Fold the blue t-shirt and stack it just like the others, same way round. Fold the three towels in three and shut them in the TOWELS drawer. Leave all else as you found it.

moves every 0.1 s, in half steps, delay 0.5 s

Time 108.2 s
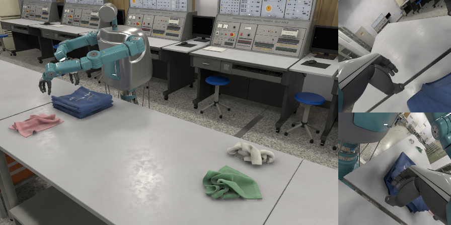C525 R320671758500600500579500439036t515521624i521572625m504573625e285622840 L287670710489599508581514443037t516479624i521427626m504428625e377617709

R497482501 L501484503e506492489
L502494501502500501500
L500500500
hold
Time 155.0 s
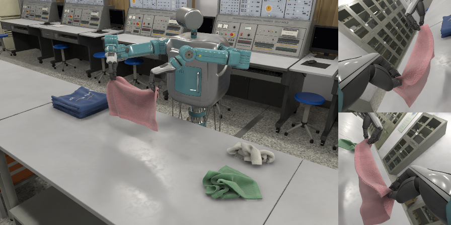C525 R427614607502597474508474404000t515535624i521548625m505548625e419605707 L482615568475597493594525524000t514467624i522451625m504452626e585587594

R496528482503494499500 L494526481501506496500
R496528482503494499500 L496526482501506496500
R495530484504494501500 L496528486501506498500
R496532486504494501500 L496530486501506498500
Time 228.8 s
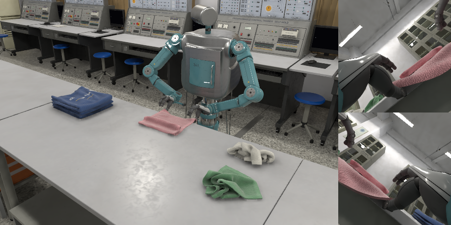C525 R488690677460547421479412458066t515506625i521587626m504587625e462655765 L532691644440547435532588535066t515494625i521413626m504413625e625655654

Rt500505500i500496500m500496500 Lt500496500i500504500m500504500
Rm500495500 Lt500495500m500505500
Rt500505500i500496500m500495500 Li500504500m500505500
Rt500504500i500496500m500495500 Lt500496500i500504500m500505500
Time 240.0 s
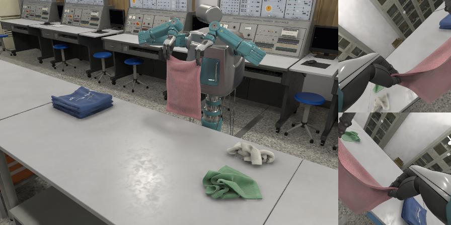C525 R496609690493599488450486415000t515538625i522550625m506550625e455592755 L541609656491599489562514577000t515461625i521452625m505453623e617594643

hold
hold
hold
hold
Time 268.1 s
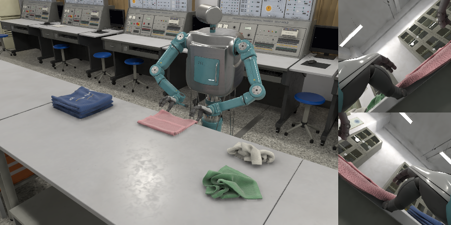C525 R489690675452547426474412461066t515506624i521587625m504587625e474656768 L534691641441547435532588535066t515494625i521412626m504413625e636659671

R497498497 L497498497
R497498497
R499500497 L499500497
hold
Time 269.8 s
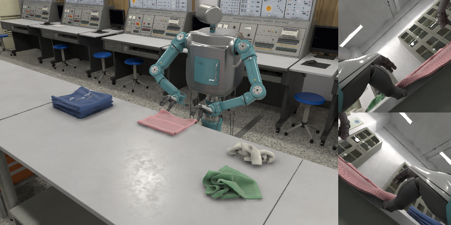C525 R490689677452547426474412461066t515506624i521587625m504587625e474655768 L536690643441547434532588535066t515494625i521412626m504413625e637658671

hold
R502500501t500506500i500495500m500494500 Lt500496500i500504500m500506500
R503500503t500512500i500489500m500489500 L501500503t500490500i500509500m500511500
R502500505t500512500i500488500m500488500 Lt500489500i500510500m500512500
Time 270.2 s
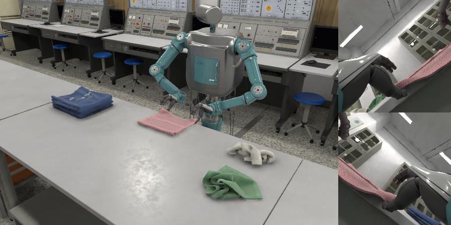C525 R491689678452547426474412461066t515506624i521587625m504587625e474655769 L536689644441547435532588535066t515494625i521413626m504413625e638658672

R502500505t500511500i500488500m500488500 L503500503t500490500i500511500m500512500
R503500503t500510500i500493500m500495500 Lt500490500i500512500m500506500
R503500503i500495500m500495500 L501500503t500491500i500506500m500506500
R502500505t500502500i500496500m500496500 L501500503t500497500i500505500m500504500
R502500505t500499500i500499500m500499500 L501500503m500501500
R505500504t500505499i500495499m500497499 L501500503t500496499i500506499m500502499
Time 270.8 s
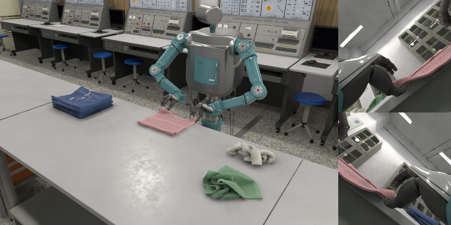C525 R491689679452547426474412461042t515518624i521575626m504575625e474655769 L536689644441547435532588535045t515484625i521423626m504425626e638658672

R505500504t500501500i500499500m500499500 L501500503t500497500i500501500m500501500
R503500503t500503500i500497500m500498500 L503500503t500498500
R502500505t500507499i500494499m500497500 Li500498500
R502500505t500499500i500501500m501500500 L501500503
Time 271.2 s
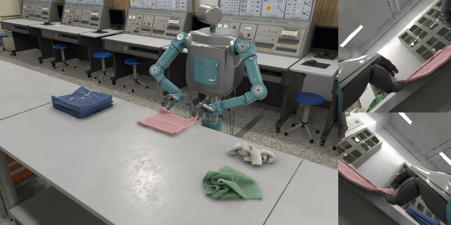C525 R492689680452547426474412461031t515523624i521569625m504570625e474656770 L537689645441547435532588535031t515477625i521431626m504431626e638659672

R502500505m500501500 L501500503
Rt500496501
hold
hold
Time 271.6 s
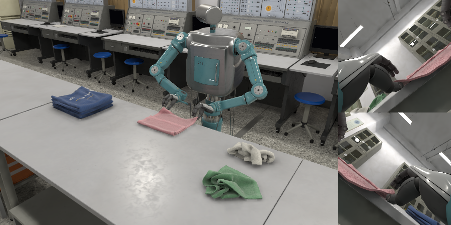C525 R493689681452547426474412461021t515529624i521564625m504567625e474656770 L537689645441547435532588535028t515475625i521432626m504432626e639659672

hold
R499502497 L498500499
R498502495 L497500497
R496502492 L498502495
R496502492 L498502495
R496502494 L497500497
R496502494 L497500497
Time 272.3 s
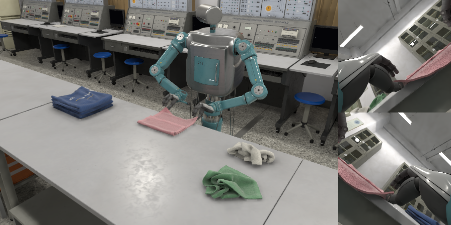C525 R493689681452547426474412461028t515525625i521568625m504569625e474656771 L537689645441547435532588535028t515475625i521432625m504432626e639659672

R496502494 L497502497
R496502494 L497502497
R497502497
hold
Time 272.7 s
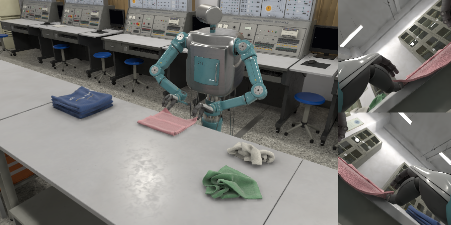C525 R492689680452547426474412461028t515525625i521568625m504569625e474656770 L537690645441547435532588535028t515475625i521432625m504432626e638659672

hold
R499502497513500492500t500504500i500498500m500497500e486486497 L501502498510498491500t500496500i500503500m500503500
R497506497527500484500t500506500i500495500m500495500 L501504496519498481500t500494500i500505500m500506500
R497506497532500479500t500506500m500495500 L499504496525500477500i500505500e511480481
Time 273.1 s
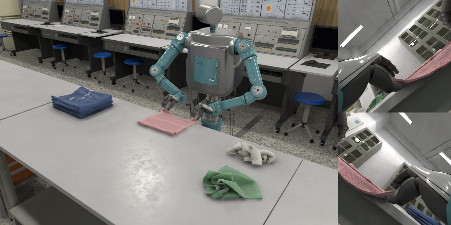C525 R491690678452547426474412461028t515525625i521568625m504569625e474656769 L536690644441547434532588535028t515475625i521432625m504432626e638659672

R498506499532500479500t500505500i500495500m500495500 L500504500527500478500t500495500i500505500m500506500
R500506500529498483500t500505500i500495500m500495500 L501504503521500482500t500495500i500505500m500506500
R502504501524498485500t500505500i500495500m500495500 L502506505515500488500t500495500i500505500m500506500
R502502501514500490500t500505500i500495500m500495500 Lt500495500i500506500m500506500
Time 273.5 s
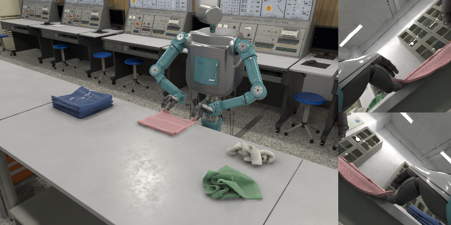C525 R491690678454553429471415456025t515527625i521567625m504567625e472654769 L536690644444553436535585539025t515473625i521433625m504433626e639658671

Rt500505500i500495500m500495500 Lt500495500i500506500m500506500
Rt500505500i500495500m500495500 Lt500495500i500506500m500506500
Rt500505500i500494500m500495500 Lt500495500i500506500m500506500
Rt500506500i500494500m500495500 Lt500494499i500506499m500506499
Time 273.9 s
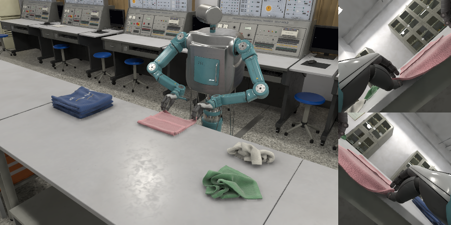C525 R491693679464575444460434437011t515534625i521560625m504560625e468651770 L537692644453571447547571553010t515466625i521440626m504442626e640655668

Rt500508499i500493499m500494499 Lt500492499i500508498m500505499
Rt500504499i500492498m500493499 Lt500490497m500504498
Rt500510496i499491497m500496498 Lt502477491i498516493m501508495
Rt502525490i498483493m501492495 Lt504465483i497524489m501512493
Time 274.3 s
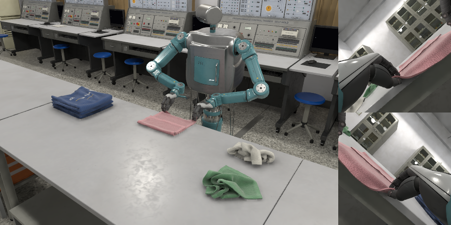C525 R491693679465577446458436436002t516538625i521556626m504555626e468650770 L537692644454572448547570554001t515462625i521445626m504448626e640655668

Rt504537483i497477489m501488493 Lt504461480i497527487m501513493
Rt505540480i497474487m501487492
Rm502487493
Ri497475487 Li497525487
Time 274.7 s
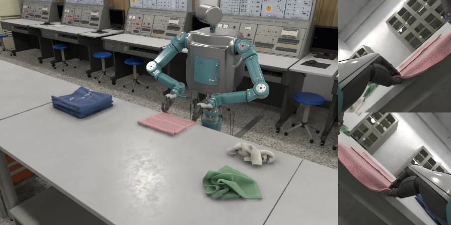C525 R491693679465577446458436436000t515537626i521552626m504552627e468650770 L537692644454571448547570554000t515462626i522448626m504451626e640655668

hold
hold
hold
hold
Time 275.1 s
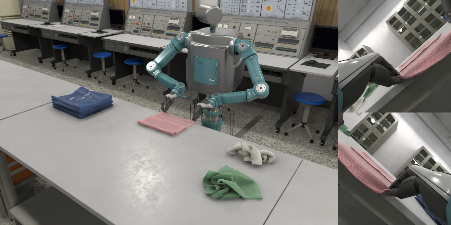C525 R491693679465577446458436436000t515543625i522550626m501551626e468650770 L537692644454571448547570554000t515462626i521449626m505452626e640655668

hold
R500492500503500499500 L499490497503500497500
R498482499 L497480497506502496500
R497474497505500498500e487482494 L498472495506502494500
R496472494506500496500 L496470494507500492500
R494466492508500494500 L493464489510500489500
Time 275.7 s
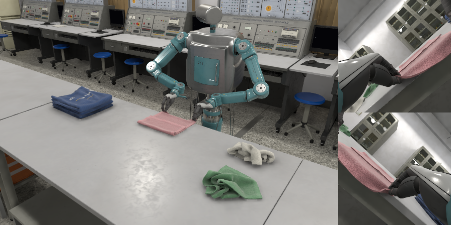C525 R491693679465577446458436435000t515543625i521551626m503552626e468650770 L537692644454572448548570554000t515461625i522450626m505452626e640655668

R493462489511500493500 L491462489515500488500
R488458485513500492500 L488460485515500486500
R487456483517500489500 L487460483516500484500e478466465
R484458480519500488500 L484462480518500485500e474462464
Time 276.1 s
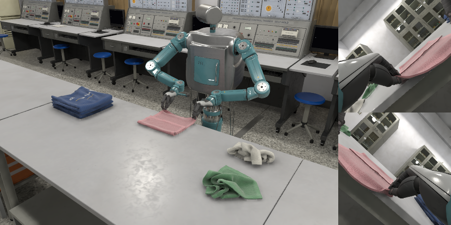C525 R491688678467579448457439434000t515543624i521551626m503552626e466647769 L536687644457576451551565556000t515461625i522450626m505452626e640652665

R483462477519500488500 L482466479518500485500
R483468477518500489500 L482470479518500485500
R483472477516500491500 L483474477515500486500
R484478480513500492500e492470480 L484480480512500489500
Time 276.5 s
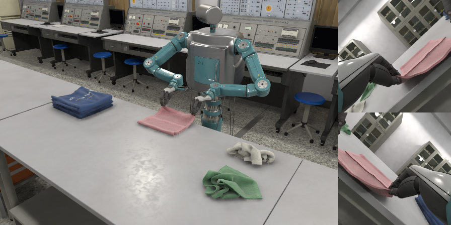C525 R489679675473586458453450427000t515543624i521551626m503552626e463642767 L534678640466586461558552563000t515461625i522450626m505452626e637646659

R487484483511500493500e493474483 L485484482510500491500
R489486483508500494500 L486488485509500493500
R492490487506500496500 L489490488506500494500
R496494494503500497500
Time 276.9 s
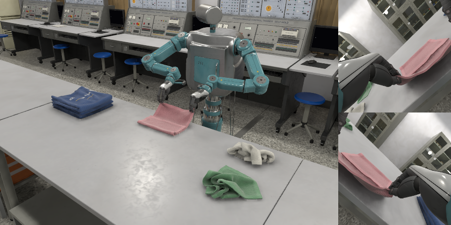C525 R485673671479593469450463422000t515544624i521551626m503552626e460635763 L530673636475593472562538569000t515461625i522450626m505452626e631639654

R498498499 L499498497
hold
hold
hold
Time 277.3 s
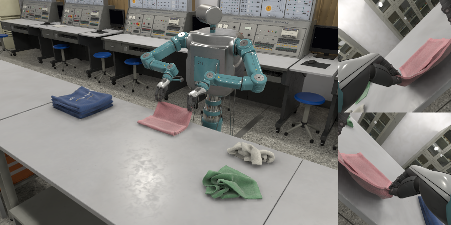C525 R483670668483595474449469420000t515544624i521551626m503552626e459631760 L528670633480595477564531571000t515461625i522450626m505452626e627636651

hold
R498502499
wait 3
B505500500
B517499500
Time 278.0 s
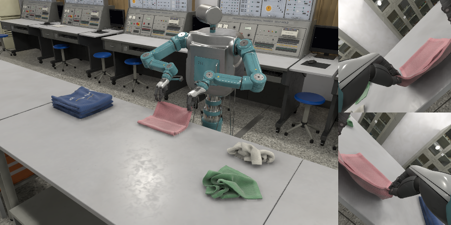C525 R483670668483595474449469420000t515544624i521551626m503552626e459631760 L528670633480595477564531571000t515461625i522450626m505452626e627636651

B532499500
B544499501
B547498501
B542498501
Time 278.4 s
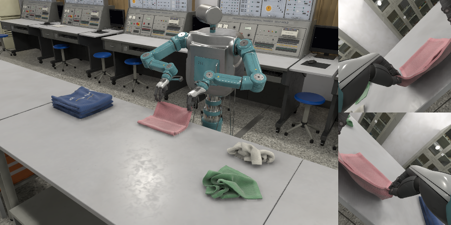C525 R482670667483595474449469420000t515544624i521551626m503552626e459631759 L527670632480595477564531570000t515461625i522450626m505452626e626636651

B530499500
B513500500
R503498503
hold
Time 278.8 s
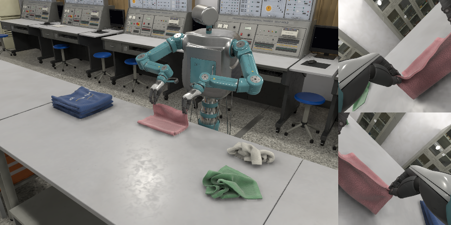C525 R470671651483595474449469420000t515544624i521551626m503552626e448631745 L516671617480595477564530571000t515461625i522450626m505452626e616636637

hold
hold
hold
hold
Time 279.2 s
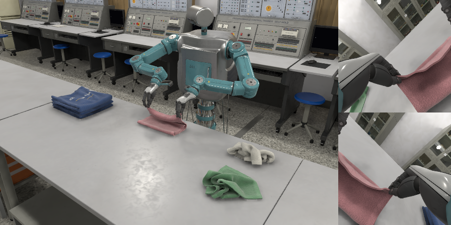C525 R467670647483595474449469420000t515544624i521551626m503552626e443631738 L513670613480595477564531571000t515461625i522450626m505452626e611636630

hold
hold
R497502497503500499500 L499502497503500499500
R496504494506502496500 L496504494505498498500
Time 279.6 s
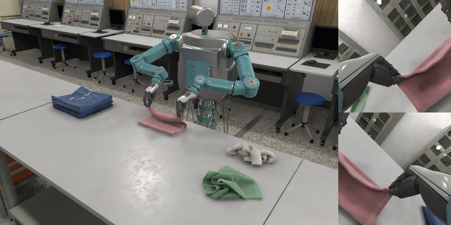C525 R467670647483595474449469420000t515544624i521551626m503552626e444631739 L513670613480595477564531571000t515461625i522450626m505452626e611636631

R493508491508502494500 L493508489506498494500
R489512488511504493500 L493512485510496491500
R486514487513504492500 L491514482511496491500
R484514484514504490500 L489514482511496491500
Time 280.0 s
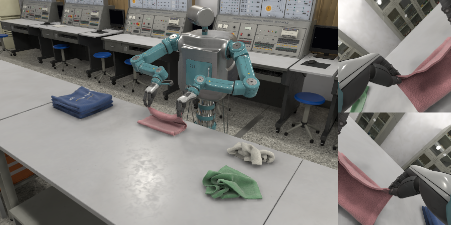C525 R467671647484595475448470420000t515544624i521551626m503552626e444631739 L513671612480596478564530571000t515461625i522450626m505452626e611636631

R486512487511504491500 L491514484512496489500
R487512487511504493500 L493512485511496491500
R491510490508504494500 L494508487508498494500
R494506494506502496500 L497506490506498496500
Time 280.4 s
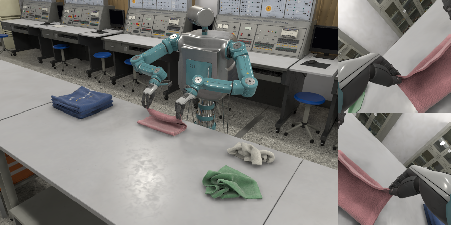C525 R465674645489598483445480419000t515544624i521551626m503552626e445630736 L511673609487598484563520575000t515461625i522450626m505452626e607635630

R497502497503500497500 L497504497
R498500499503500499500
R500500500
hold
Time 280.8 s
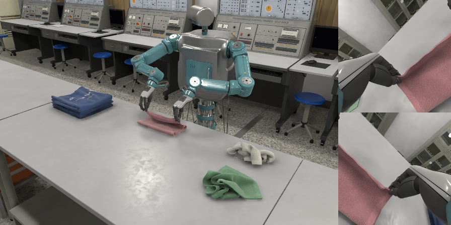C525 R462676643493599490442488419000t515544624i521551626m503552626e446629733 L510676607492599491563512577000t515461625i522450626m505452626e603634630

hold
hold
hold
L503500499
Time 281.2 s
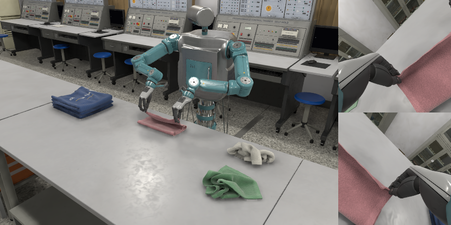C525 R462676642494599491442490419000t515544624i521551626m503552626e446629732 L509676607493599492562510577000t515461625i522450626m505452626e602634630

hold
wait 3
R499504497503500497500 L497504497503500497500
R496508494508500494500 L494506494506500494500
R493512489513500492500 L491510490511500491500
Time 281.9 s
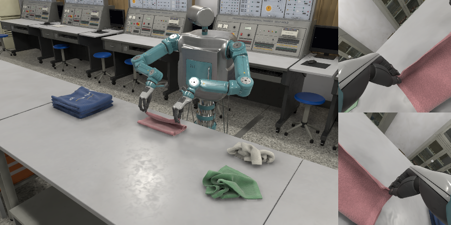C525 R462676642494599491442489419000t515544624i521551626m503552626e446629732 L510676606493599492562511577000t515461625i522450626m505452626e602634630

R490516486514500490500 L489516488515500488500
R489520483517500487500 L488522485518500485500
R487524483522502484500 L487524483519500483500
R489526483523500483500 L487526483520500484500
R491526484522500484500 L488526485520500484500
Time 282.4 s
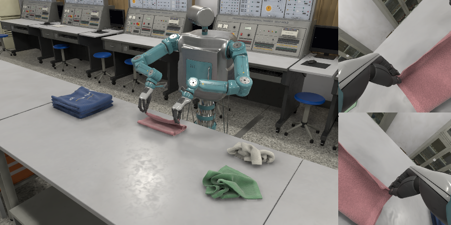C525 R461678641498600498442497419000t515544624i521551626m503552626e447629730 L509678605498600498563503578000t515461625i522450626m505452626e599633630

R492522487519500488500 L491522489518500485500
R493520489517500489500t505534482 L493518491515500488500
R494516494512500489500 L494516494511500491500
R498512495509500493500 L496512494509500493500
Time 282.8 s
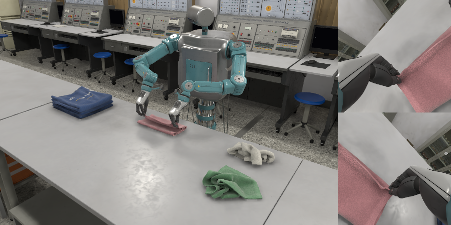C525 R460683638508599511442514420000t515544624i522551626m503552626e451628724 L507683603509599511562486577000t515461625i522450626m505452626e590632630

L497506497
hold
hold
hold
